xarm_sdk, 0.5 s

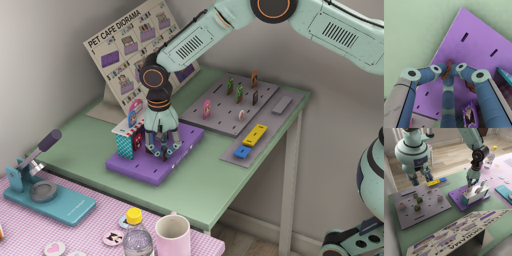R 560 122 37, -2 0 -100, 99 -15 -2, 0, tips 0 -10 146, 5 4 145, -5 4 146. Base. Camera 16 1254 981, 31 -76 -57, -93 -35 -4
arm.set_servo_cartesian([560.3, 122.2, 37.1, -178.8, 0.0, 81.5])
arm.set_gripper_position(0)
arm.move_thumb(0.0, -10.4, 145.7)
arm.move_index(5.3, 3.9, 144.7)
arm.move_middle(-5.1, 3.6, 145.6)
base.move(0.0, 0.0, 0.0)

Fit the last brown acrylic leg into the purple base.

arm.set_servo_cartesian([560.3, 122.1, 36.0, -178.8, 0.0, 81.5])
arm.move_thumb(0.0, -7.8, 144.2)
arm.move_index(2.2, 1.9, 142.7)
arm.move_middle(-2.1, 1.7, 143.6)
